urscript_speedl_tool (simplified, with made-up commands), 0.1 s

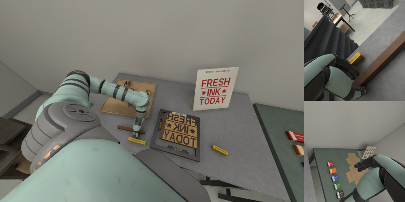R 473 13 64, 0 100 0, 97 0 25, 81, tips 13 -10 103, 18 89 104, 3 90 105. L -91 575 230, 0 100 0, 22 0 98, 26, tips 13 -20 105, 18 -59 105, 4 -59 106. Base. Head 35 50. Camera 1473, -2 78 62, 100 2 0

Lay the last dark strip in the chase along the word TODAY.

right: speedl(in_tool([0.000, 0.000, 0.000, 0.00, 0.00, 0.00]), a=5)
right: rq_move(0)
right: set_thumb([0.000, 0.000, 0.000])
right: set_index([0.000, 0.000, 0.000])
right: set_middle([0.000, 0.000, 0.000])
left: speedl(in_tool([0.000, 0.000, 0.000, 0.00, 0.00, 0.00]), a=5)
left: rq_move(208)
left: set_thumb([0.000, 0.000, 0.000])
left: set_index([0.000, 0.000, 0.000])
left: set_middle([0.000, 0.000, 0.000])
set_base([0.000, 0.000, 0.00])
set_head([0.00, 0.00])
